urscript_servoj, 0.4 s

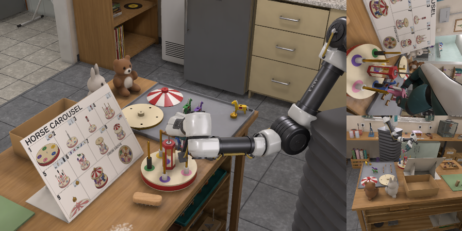R joints 25 -4 78 -58 -98 24, 447 -348 989, -50 -44 -74, 66 -75 0, 6, tips 16 31 124, 16 59 126, 7 45 62, -10 43 56, -22 42 51. Torso joints 455. Base. Camera 889 806 1860, -28 -80 -54, -94 33 0
servoj([0.4285, -0.0688, 1.3618, -1.0178, -1.7144, 0.4261])
rq_move(240)
set_thumb([0.016, 0.031, 0.124])
set_index([0.016, 0.059, 0.126])
set_middle([0.007, 0.045, 0.062])
set_ring([-0.010, 0.043, 0.056])
set_little([-0.022, 0.042, 0.051])
set_torso([0.455])
set_base([0.000, 0.000, 0.0000])

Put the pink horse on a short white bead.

servoj([0.4167, -0.0702, 1.2637, -1.0281, -1.6766, 0.5020])
rq_move(255)
set_thumb([0.017, 0.043, 0.121])
set_index([0.018, 0.047, 0.122])
set_ring([-0.011, 0.042, 0.056])
set_little([-0.021, 0.041, 0.051])
set_base([0.000, 0.000, -0.0001])
